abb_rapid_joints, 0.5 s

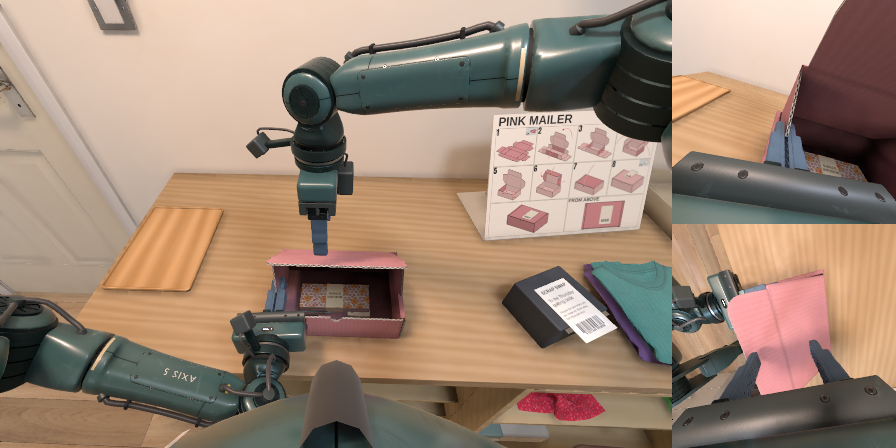R joints 106 7 -109 82 112 -78 -19, 454 22 244, -7 0 -100, 100 -4 -7, 68. L joints 52 30 -115 108 -41 -95 119, 447 106 101, 99 1 -10, 2 -100 5, 2. Torso joints 416. Base. Head 0 45. Camera 110 0 597, 71 0 -70, 0 -100 0
T_ROB_R: MoveAbsJ [105.5,6.7,-109.0,81.6,111.9,-77.6,-18.7], vmax, fine, tool0;
T_ROB_R: g_MoveTo 68.3;
T_ROB_L: MoveAbsJ [51.9,30.1,-115.3,107.9,-41.3,-95.0,118.7], vmax, fine, tool0;
T_ROB_L: g_MoveTo 2.0;
Set_torso [415.9];
Set_base [0.0,0.0,0.0];
Set_head [0.0,44.7];

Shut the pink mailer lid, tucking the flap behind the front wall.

T_ROB_R: MoveAbsJ [99.4,3.9,-112.2,81.2,106.4,-71.8,-16.0], vmax, fine, tool0;
T_ROB_L: MoveAbsJ [51.9,30.0,-115.0,107.7,-40.5,-94.8,118.5], vmax, fine, tool0;
T_ROB_L: g_MoveTo 0.0;
Set_base [0.1,0.0,0.0];
